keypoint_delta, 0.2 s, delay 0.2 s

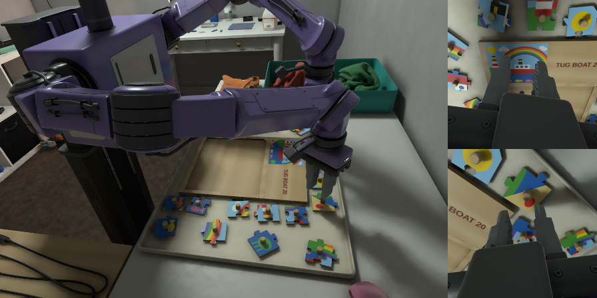R 174 469 471, -2 100 0, 62 1 -78, 30. L 199 399 654, -1 100 1, -39 1 -92, 30. Base. Camera 534, -6 58 81, 100 10 0

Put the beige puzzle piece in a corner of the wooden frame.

R511515500500499499504499502 L504512496501500499501501499 B500500500
